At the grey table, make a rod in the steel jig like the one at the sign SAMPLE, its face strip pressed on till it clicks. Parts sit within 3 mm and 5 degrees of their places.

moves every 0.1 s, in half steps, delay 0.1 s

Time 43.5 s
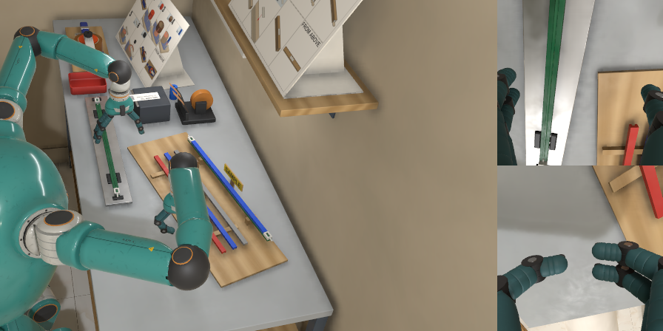C540 R490798529501600500600499507022t500479630i512519631m488519631e499744456 L434808642499600500591501542126t500575645i512427646m488426647e362746664

L507500495t500487500i500512500m500512500
L516500488t500489500i500512500m500511500
L527500480500498500500t500492499i500511499m500510499
L539500472t500494500i500511500m500510500
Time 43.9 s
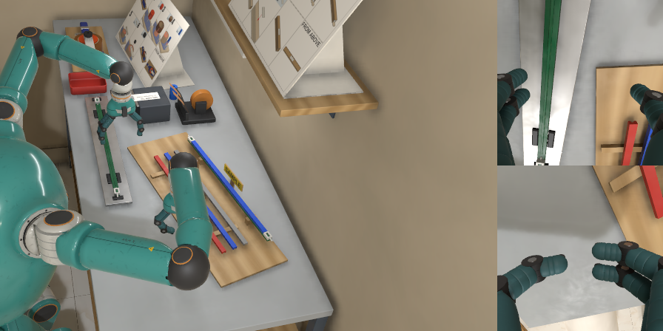C540 R490798529501600500600499507022t500479630i512519631m488519631e499744456 L436809640499600500591501542106t500562646i512439647m488439647e364746664

L548500463500498502500t500494500i500512500m500511500
L557500456500498502500t500494500i500513500m500512500
L566500451498496500500t500493500i500512500m500511500e581500484
L571498446498496500500t500492500i500512500m500511500
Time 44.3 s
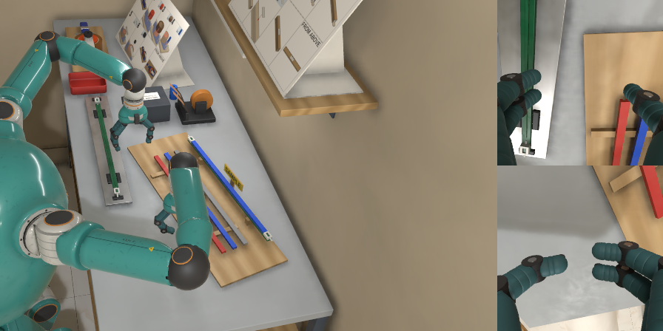C540 R490798529501600499600499507022t500479630i512519631m488519631e499744456 L447808632498600500590502544084t500554646i512454647m488452647e377748663

L573498444t500492500i500512500m500512500
L571500444500498500500t500492500i500512500m500512500
L571500446500496502500t500491500i500512500m500512500
L571500446t500491500i500512500m500512500
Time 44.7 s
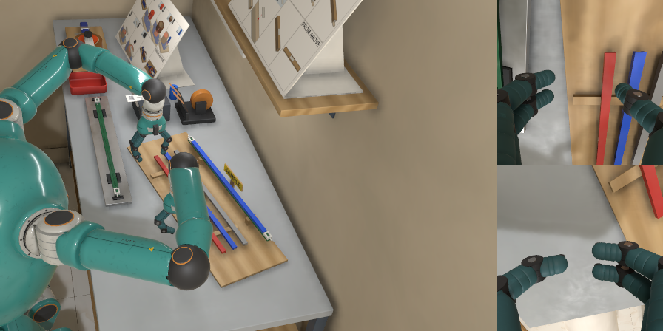C540 R490798529501600499600499507022t500479630i512519631m488519631e499744456 L464808618497600499588503546058t500543646i512470647m488467647e400749656

L573500444500496500500t500489500i500512500m500513500
L573498444t500488500i500507500m500513500
L571500446498498500500t500488500i500505500m500506500
L571500446498496500500t500487500i500504500m500505500e564498441
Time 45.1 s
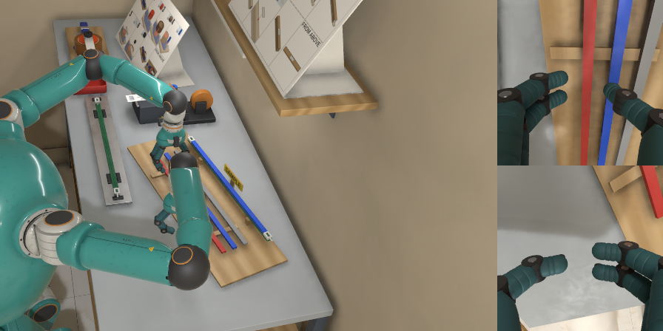C540 R490798529501600499600499507022t500479630i512519631m488519631e499744456 L478808608496600498588504548034t500531646i512480647m488480647e413750648

L573498446i500501500m500502500
R500500500 L569498448500498498500t500496499i500505499m500506499
L560502452500498500500t500497500i500501500m500501500
L553498459500498500500t500495499i500503499m500503499
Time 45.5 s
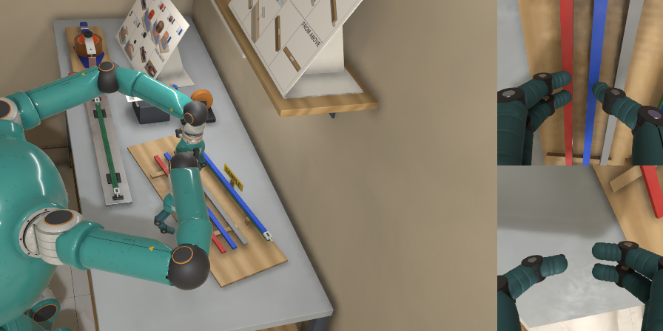C540 R490798529501600499600499507022t500479630i512519631m488519631e499744456 L494808595496600497586505550020t500521645i512484646m488485647e430750630

L541500468500498500500t500490497i500506498m500505498
L530500478500498498500t500499500i500501500m500499500
L518500487t500501501i500498501
L511500494m500496501
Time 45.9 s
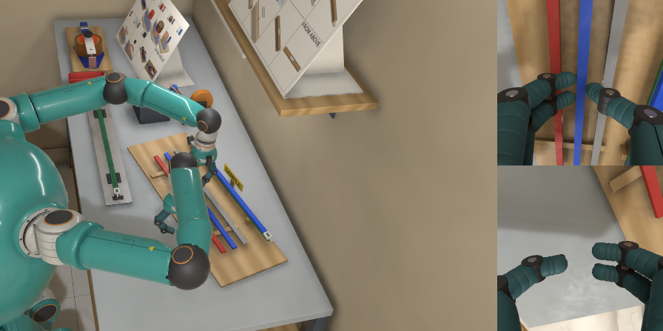C540 R490798529501600500600499507022t500479630i512519631m488519631e499744456 L501808589496600497586505551014t500517645i512486646m488486646e435751621

L505500497
hold
hold
hold
L498504498
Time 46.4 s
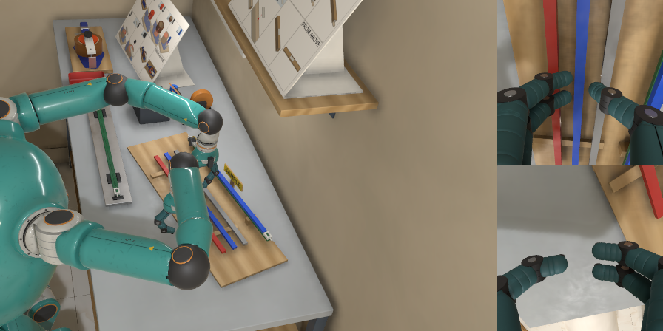C540 R490798529501600500600499507022t500479630i512519631m488519631e499744456 L502808589496600497586505551017t500518645i512484647m488484647e435751620

L499512496
L498522498
L498530498
L498534500
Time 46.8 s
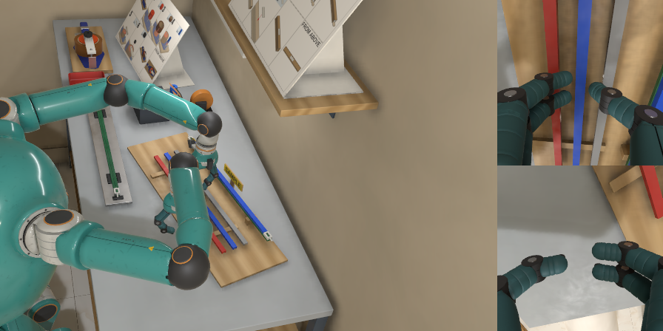C540 R490798529501600500600499507022t500479630i512519631m488519631e499744456 L502810588496600497586505551017t500518645i512484647m488484647e435752621

L500534500
L500526500
L500516500
L500506500
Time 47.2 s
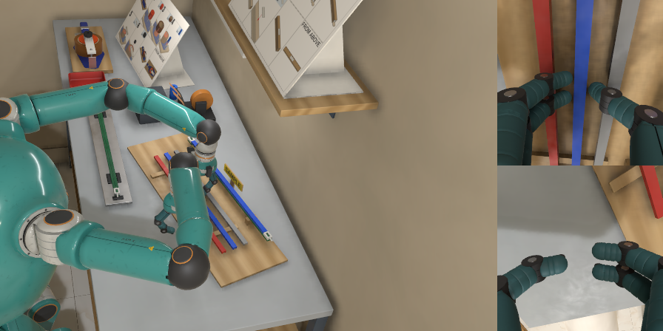C540 R490798529501600500600499507022t500479630i512519631m488519631e499744456 L501817588496600497586505551017t500518645i512484647m488484647e435756621

hold
hold
Lt500495500i500505500m500505500
hold
Lt500495500i500505500m500505500
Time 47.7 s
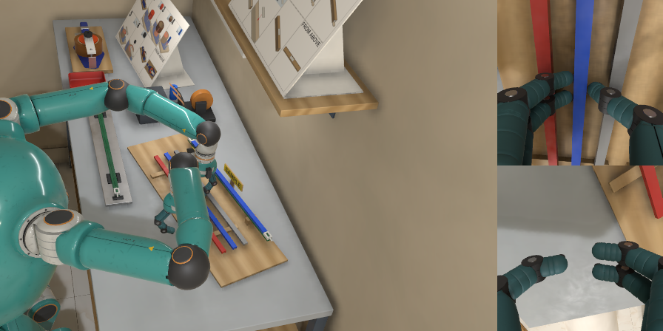C540 R490798529501600500600499507022t500479630i512519631m488519631e499744456 L501818588496600497586505551011t500515646i512486647m488486647e435756621

Lt500499500i500501500m500501500
Lt500493497i500505498m500505498
Lt500486494i500510496m500510496
Lt500482491i500514494m500513494
Lt500484492
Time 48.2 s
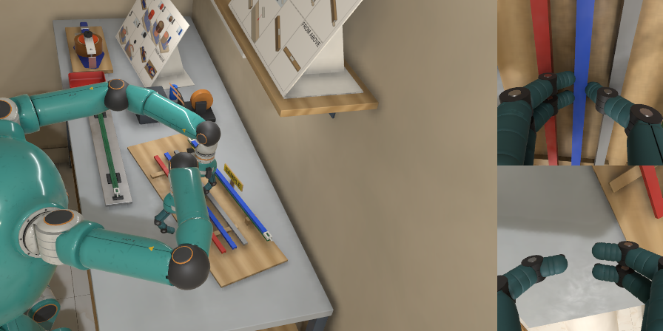C540 R490798529501600500600499507022t500479630i512519631m488519631e499744456 L501818588496600497586505551009t500513645i512487647m488487647e435756621

L500496500t500484492i500514494m500514494
L500490500
L498482500
L493474503
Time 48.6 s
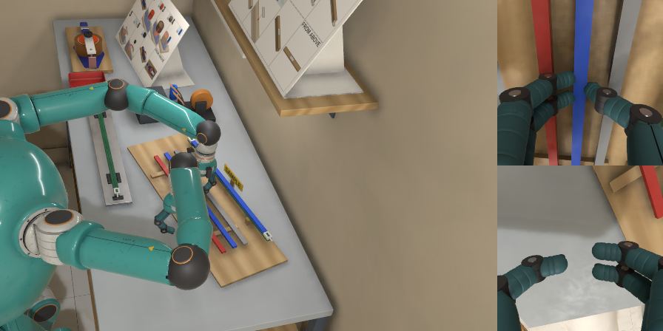C540 R490798529501600500600499507022t500479630i512519631m488519631e499744456 L502817588496600497586505551008t500513645i512488647m488488646e435756621

L480474509
L461484516500502500500
L437494527500506500500
L415500540500506500500
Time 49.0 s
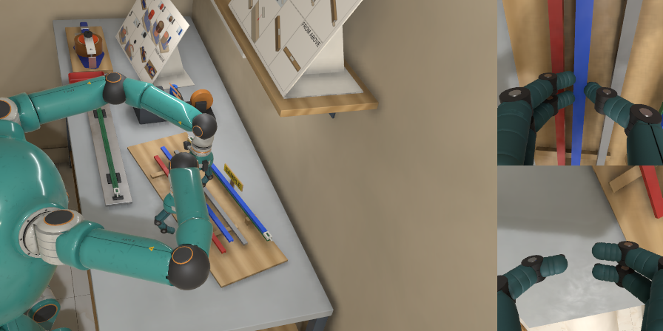C540 R490798529501600500600499507022t500479630i512519631m488519631e499744456 L495812591496600497586504550008t500513645i512488647m488488646e430752630

L402500548498508502500
L395500555498508502500
L394500559500508502500
L391500562500510502500
